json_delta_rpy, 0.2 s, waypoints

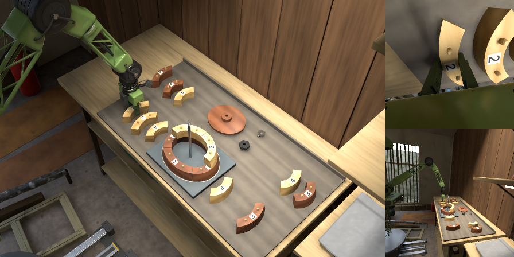R 836 156 29, 0 0 -100, 10 -99 0, 34. Base. Camera 378 -1012 1372, 35 54 -77, 83 -56 -2

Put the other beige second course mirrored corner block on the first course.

{"arm": {"position": {"x": 0.0, "y": 0.0, "z": 4.0}, "grip": 0.19}, "base": {"forward": 0.1, "left": 0.0, "turn_left": 0.0}}
